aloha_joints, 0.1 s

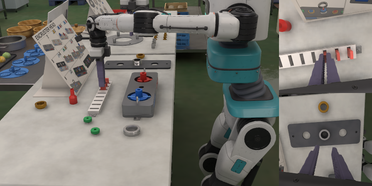R joints 95 56 -79 99 -85 104 -33, 461 -300 173, 0 0 -100, -98 22 0, 35. L joints 93 1 -104 50 102 -81 47, 576 22 44, 0 0 -100, 0 -100 0, 7. Torso joints 361. Base. Camera 249 1441 633, 11 -91 -41, -99 -10 -4
[1.621, 0.018, -1.823, 0.865, 1.775, -1.413, 0.821, 0.05, 1.651, 0.979, -1.373, 1.731, -1.481, 1.824, -0.584, 0.27, 0.361, 0.000, 0.000, 0.000]

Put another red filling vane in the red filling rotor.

[1.630, 0.020, -1.818, 0.868, 1.777, -1.423, 0.822, 0.00, 1.651, 0.979, -1.373, 1.732, -1.481, 1.824, -0.584, 0.27, 0.361, 0.000, 0.000, 0.000]
